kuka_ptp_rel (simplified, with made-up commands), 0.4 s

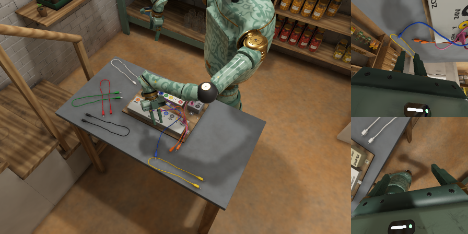R joints 93 76 -92 133 -134 97 -151, 387 -313 198, 21 -1 -98, -1 -100 1, 110. L joints 82 28 -88 75 111 -143 12, 549 295 150, -2 60 -80, -100 -3 0, 23. Torso joints 364. Base. Camera 706 1003 1195, -19 -55 -81, -94 33 0

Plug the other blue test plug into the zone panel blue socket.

R: PTP_REL {A1 -0.03, A2 0.02, A3 -0.01, A4 -0.10, A5 0.05, A6 -0.08, A7 -0.08}
L: PTP_REL {A1 -9.82, A2 2.99, A3 -3.71, A4 1.70, A5 -38.32, A6 18.51, A7 -25.58}
